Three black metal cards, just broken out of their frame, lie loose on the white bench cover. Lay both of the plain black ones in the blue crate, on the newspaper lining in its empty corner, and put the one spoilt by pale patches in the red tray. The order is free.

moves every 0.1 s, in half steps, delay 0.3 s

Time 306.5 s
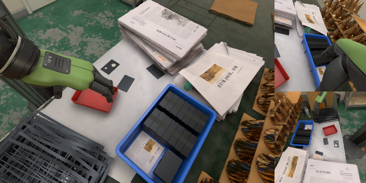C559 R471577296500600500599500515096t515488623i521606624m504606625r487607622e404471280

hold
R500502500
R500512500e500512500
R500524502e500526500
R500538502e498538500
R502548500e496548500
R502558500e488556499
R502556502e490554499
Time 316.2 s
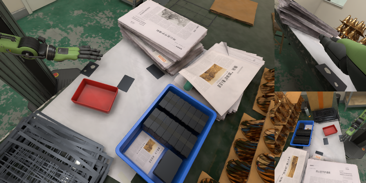C559 R444638373544589511589455511028t555604574i527643597m504651604r482644598e339572351

R500500500
hold
Rt507495503i498497504m500496505r500499501
Rt522473517i494487513m499466522r501484513
Rt518443535i491475521m500416515r503439522
Rt488418545i491474518m502400473r506405494
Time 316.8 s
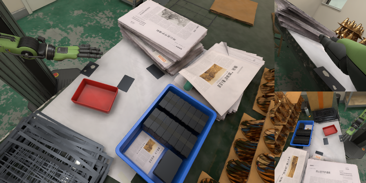C559 R445637373545588511588454511029t555604574i527643597m504653602r482645597e339572351

Rt442411532i494475513m503432450r507419454
Rt448440515r500460450
Rt464468500r501492472
Rt487488497m500500496r501500492
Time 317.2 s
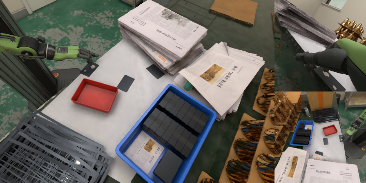C559 R445637373545588511588454511033t566535617i516615620m505552601r490561609e339572351

Rt493495498i500504499
Rm500500499
Rt498503501i500497501
R496500498503500492500t499511501i500488501
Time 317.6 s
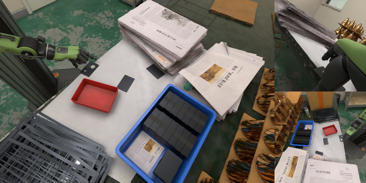C559 R445637373545588511588454511069t517489623i515601625m506544575r490540567e339572351

R491500495504498483500t500516501i500488501
R487502493507498475500t500513500i500490499
R489502493509498469500t500511500i500491500
R492504497510500465500t500514500i500489500
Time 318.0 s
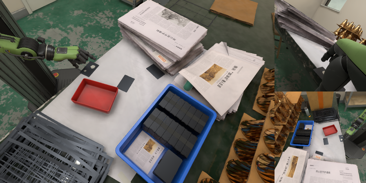C559 R444637373549587512586450511058t515495624i515594626m506544574r490540566e339572351

R496504502510500465500t500514500i500488500
R505506507509502469500t500511500i500489500
R515508510505502473500t500509500i500488500
R523510505502502480500t500508500i500489500
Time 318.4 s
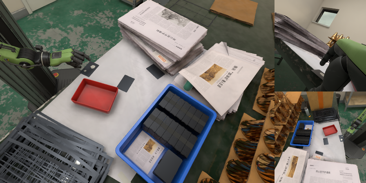C559 R443637372567572518572431508035t515512624i515581626m506544574r490540566e339572350

R528508499498500484500t500508500i500493500
R528506495499498488500t500501500i500496499
R521504494499498492500t501508498i501489497m500500498r500500498
R512502497t500501500i500498500m500500501r500499500
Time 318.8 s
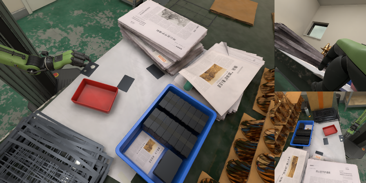C559 R447638374579559519559419505016t515524624i515567626m506544574r490540566e346577353

R504502500498500498500t501507499i501494499m500500499r500500499
Rt499499501i499505501m500500501r500500501
hold
Rt500501501i500500501
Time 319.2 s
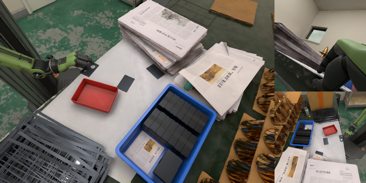C559 R450639373582555519555416506008t515529624i516561625m506544574r490540565e351580353

Rt500505500
Rt500506500i500496500
Rt500506500i500495500
Rt500505500i500495500
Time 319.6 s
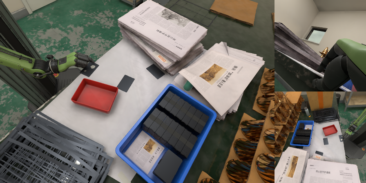C559 R451639373582554519554416506007t515530625i516562625m506544574r490540566e352580353

Rt500505500i501495500
Rt500505500i501494500
Rt500504498i501495498
Rt501512495i502487494m500500498r500500498
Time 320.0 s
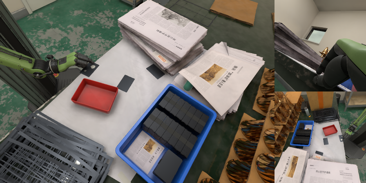C559 R450639373582554519554416506000t515537625i516557626m506544574r490540566e352580353

Rt502519492i504480491m500500497r500500497
Rt502519492i504480491m500500497r500500497
Rm500500497r500500497
Rm500500497r500500497
